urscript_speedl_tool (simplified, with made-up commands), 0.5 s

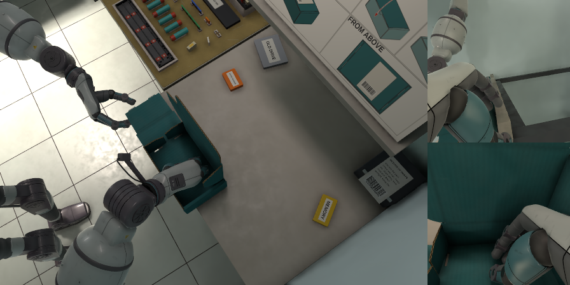R -138 904 251, -7 90 43, 98 -1 18, 12, tips 21 42 153, 29 74 155, 6 75 154. L -328 935 444, 90 44 0, -5 10 99, 51, tips 22 -25 153, 30 -94 154, 6 -100 154. Base. Camera 934, -6 94 33, 100 6 0

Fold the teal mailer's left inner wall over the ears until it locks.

right: speedl(in_tool([0.000, 0.000, 0.000, 0.00, 0.00, 0.00]), a=5)
right: rq_move(218)
right: set_thumb([0.000, 0.000, 0.000])
right: set_index([0.000, 0.000, 0.000])
right: set_middle([0.003, 0.000, 0.002])
left: speedl(in_tool([-0.110, -0.055, -0.026, 0.33, -0.07, -0.37]), a=5)
left: rq_move(135)
left: set_thumb([-0.002, 0.033, 0.004])
left: set_index([0.000, -0.019, 0.003])
left: set_middle([0.001, -0.004, 0.002])
set_base([0.000, 0.000, 0.000])
